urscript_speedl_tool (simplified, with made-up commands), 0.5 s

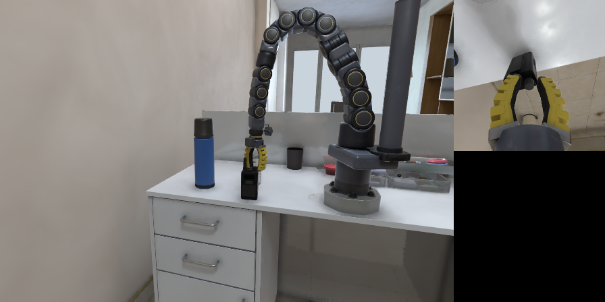R 93 223 844, 0 100 0, 77 1 -64, 26. Camera 1072, 0 21 98, 100 0 0

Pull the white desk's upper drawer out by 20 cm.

speedl(in_tool([-0.024, -0.001, -0.117, 0.05, -0.10, 0.09]), a=5)
rq_move(186)
